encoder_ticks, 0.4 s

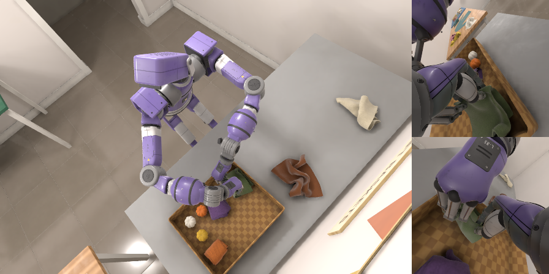R joints 95 51 -63 82 104 -73 -64, 554 -212 93, 7 -1 -100, 8 100 0, 2, tips 16 36 124, 21 54 125, 3 52 126, -13 47 122. L joints 116 2 -98 82 89 -44 -19, 476 -206 92, 18 -1 -98, 8 100 0, 4, tips 12 -33 124, 22 -53 126, 5 -52 127, -12 -48 122. Torso joints 389. Base. Camera 821 -359 1311, -41 20 -89, 73 66 -19
3131,2627,1326,2976,3236,1216,1322,2,16,36,124,21,54,125,3,52,126,-13,47,122,3369,2072,938,2977,3063,1550,1833,4,12,-33,124,22,-53,126,5,-52,127,-12,-48,122,389,0,0,2048

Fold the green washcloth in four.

3108,2644,1334,2954,3246,1215,1276,0,17,54,118,20,45,122,4,46,123,-13,47,122,3346,2025,937,2921,3058,1554,1816,0,16,-52,118,20,-42,121,5,-43,122,-12,-47,121,389,0,0,2048
